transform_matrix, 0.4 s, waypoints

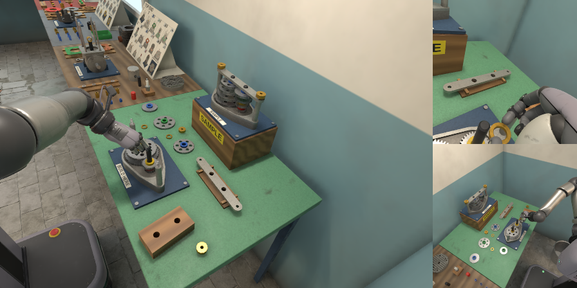R 440 -162 143, 40 21 -89, 43 -90 -2, 11, tips 15 22 91, 15 54 92, 5 37 56, -9 35 51. Base. Camera 301 -685 636, 46 59 -67, 84 -54 10
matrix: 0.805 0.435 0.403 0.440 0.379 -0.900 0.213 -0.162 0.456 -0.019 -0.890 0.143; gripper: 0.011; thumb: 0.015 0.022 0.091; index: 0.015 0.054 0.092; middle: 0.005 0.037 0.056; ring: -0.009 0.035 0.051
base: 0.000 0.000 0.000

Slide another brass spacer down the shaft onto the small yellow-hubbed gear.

matrix: 0.805 0.435 0.403 0.441 0.379 -0.900 0.213 -0.163 0.455 -0.019 -0.890 0.143; gripper: 0.000; thumb: 0.014 0.024 0.090; index: 0.016 0.050 0.090; middle: 0.005 0.037 0.057
